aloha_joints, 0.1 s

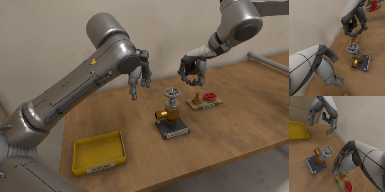R joints 109 59 -77 111 -90 66 -129, 520 -25 198, 0 0 -100, 86 50 0, 0, tips 18 41 122, 19 65 124, 7 49 68, -11 46 60. L joints 68 61 -28 131 85 -91 41, 543 152 206, 0 0 -100, -77 64 0, 65, tips 12 -10 134, 26 -91 136, 7 -92 135, -11 -44 71. Torso joints 547. Base. Camera 57 262 510, 81 -20 -55, -29 -96 -7
[1.180, 1.058, -0.491, 2.284, 1.477, -1.586, 0.713, 0.63, 0.012, -0.010, 0.134, 0.026, -0.091, 0.136, 0.007, -0.092, 0.135, -0.011, -0.044, 0.071, 1.903, 1.031, -1.351, 1.944, -1.577, 1.144, -2.247, 0.00, 0.018, 0.041, 0.122, 0.019, 0.065, 0.124, 0.007, 0.049, 0.068, -0.011, 0.046, 0.060, 0.547, 0.000, 0.000, 0.000]

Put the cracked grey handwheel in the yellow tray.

[1.284, 0.935, -0.563, 2.270, 1.427, -1.636, 0.825, 0.63, 0.012, -0.010, 0.134, 0.026, -0.092, 0.136, 0.008, -0.092, 0.135, -0.011, -0.044, 0.071, 1.889, 1.124, -1.406, 2.077, -1.665, 1.152, -2.073, 0.00, 0.019, 0.049, 0.119, 0.020, 0.058, 0.121, 0.007, 0.048, 0.069, -0.011, 0.046, 0.060, 0.546, 0.000, 0.000, 0.000]
